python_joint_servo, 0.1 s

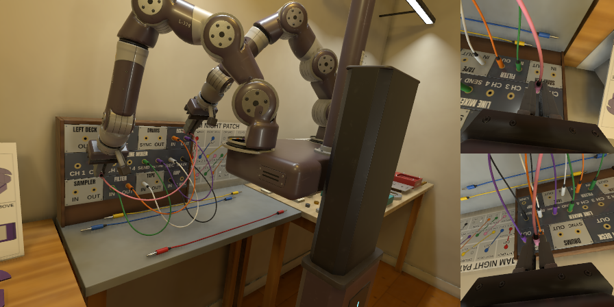R joints -58 30 5 109 109 -36 -61, 407 140 334, 64 -1 -77, 1 100 0, 12. L joints 47 34 26 110 -57 -34 12, 425 425 198, 64 -1 -77, 1 100 0, 12. Torso joints 830. Base. Camera -372 647 456, 72 -66 -21, -65 -75 12
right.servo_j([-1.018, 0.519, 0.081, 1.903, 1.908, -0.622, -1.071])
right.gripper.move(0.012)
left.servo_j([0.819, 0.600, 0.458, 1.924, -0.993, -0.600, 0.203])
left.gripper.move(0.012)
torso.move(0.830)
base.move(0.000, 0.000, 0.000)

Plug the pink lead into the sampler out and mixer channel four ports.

right.servo_j([-1.044, 0.577, 0.043, 1.842, 1.956, -0.638, -1.122])
right.gripper.move(0.000)
left.servo_j([0.808, 0.720, 0.530, 1.814, -0.875, -0.646, 0.075])
left.gripper.move(0.000)
